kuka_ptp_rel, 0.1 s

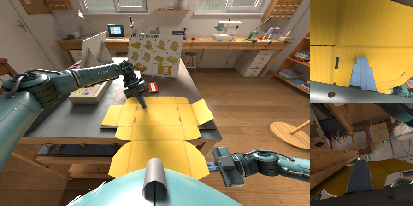R joints 78 86 -127 129 -20 34 57, 233 -154 -25, 0 94 -35, -100 0 0, 0. L joints 89 22 -96 66 -60 81 39, 516 59 26, -28 -38 -88, 5 -92 38, 0. Torso joints 253. Base. Head 0 42. Camera 112 0 407, 75 0 -67, 0 -100 0

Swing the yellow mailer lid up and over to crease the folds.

R: PTP_REL {A1 -0.83, A2 -0.23, A3 0.75, A4 0.09, A5 -0.05, A6 -0.34, A7 0.05}
R: GRIP(0.4)
